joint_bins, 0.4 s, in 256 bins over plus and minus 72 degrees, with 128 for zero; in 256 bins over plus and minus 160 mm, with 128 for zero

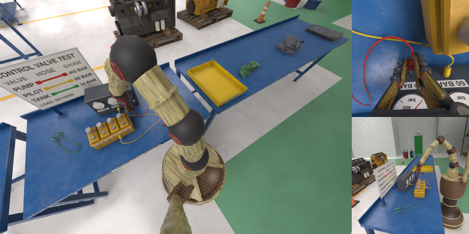R joints -3 18 21 104 -17 26 45, 617 -5 64, 21 -12 -97, 46 89 -1, 15. Torso joints 198. Base. Camera 23 142 823, 33 -37 -87, -74 -67 0

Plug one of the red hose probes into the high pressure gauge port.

129 131 127 125 129 129 126 0 128 128 128 128
